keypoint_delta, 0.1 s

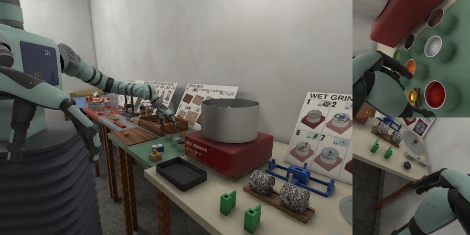R -159 103 227, 0 100 0, 99 0 10, 81, tips 13 -10 103, 18 89 104, 3 90 105. L -46 284 958, 8 98 20, -91 -1 41, 39, tips 13 -4 104, 13 -75 105, 5 -36 62. Base. Camera 364, -1 24 97, 100 2 0

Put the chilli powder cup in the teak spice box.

R500500500500500500500500500 L500510499496501499504501496t500500500i500500500m500500500 B500500500
